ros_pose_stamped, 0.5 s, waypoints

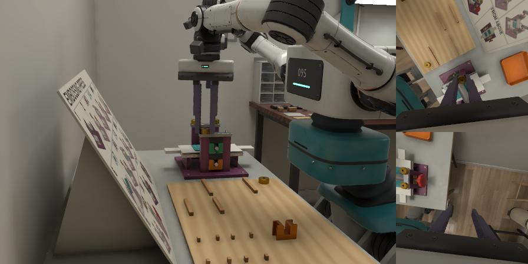R 314 -326 991, 0 0 -100, 1 -100 0, 60. L 407 30 923, 0 1 -100, 95 -31 0, 24. Base. Camera 602 975 1122, -18 -96 -21, -98 18 2
right_pose: {position: {x: 0.3136, y: -0.3260, z: 0.9911}, orientation: {x: -1.000, y: -0.004, z: 0.002, w: 0.002}}
right_gripper: {position: 0.0599}
left_pose: {position: {x: 0.4067, y: 0.0296, z: 0.9227}, orientation: {x: -0.810, y: -0.586, z: -0.001, w: 0.003}}
left_gripper: {position: 0.0238}
base: {forward: 0.0000, left: 0.0000, turn_left: 0.000}

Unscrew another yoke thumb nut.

right_pose: {position: {x: 0.3139, y: -0.3262, z: 0.9912}, orientation: {x: -1.000, y: -0.004, z: 0.002, w: 0.002}}
left_pose: {position: {x: 0.4064, y: 0.0277, z: 0.9228}, orientation: {x: -0.343, y: -0.939, z: -0.001, w: 0.001}}
left_gripper: {position: 0.0000}
base: {forward: 0.0001, left: 0.0000, turn_left: 0.000}
